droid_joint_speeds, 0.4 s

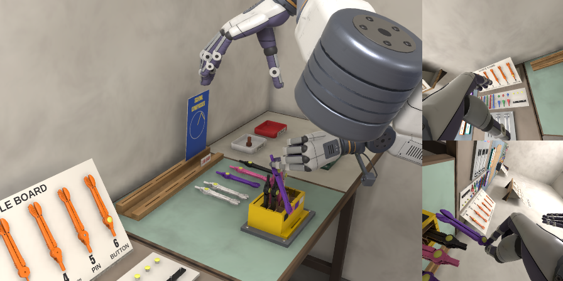R joints -21 25 -10 139 13 -35 -68, 455 -176 195, 91 -24 -33, 28 96 7, 0, tips 15 37 124, 16 55 126, 6 45 64, -10 42 57, -22 42 52. L joints 102 23 -74 106 69 -101 78, 523 20 432, 0 0 -100, -100 0 0, 96, tips 15 12 123, 21 -106 124, 4 -106 125, -13 -107 122, -28 -104 102. Torso joints 760. Base. Camera 444 787 643, 15 -91 -39, -98 -18 4

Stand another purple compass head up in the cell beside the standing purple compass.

[-0.63, 0.01, 0.30, -0.08, -0.34, 1.07, -0.19, 1.00, 0.000, 0.000, 0.000, 0.000, 0.000, 0.000, 0.000, 0.000, 0.000, 0.000, 0.000, 0.000, 0.000, 0.000, 0.000, 0.00, 0.00, 0.00, 0.00, 0.00, 0.00, 0.00, 0.00, 0.000, 0.000, 0.000, 0.000, 0.000, 0.000, 0.000, 0.000, 0.000, 0.000, 0.000, 0.000, 0.000, 0.000, 0.000, 0.000, 0.000, 0.000, 0.000]
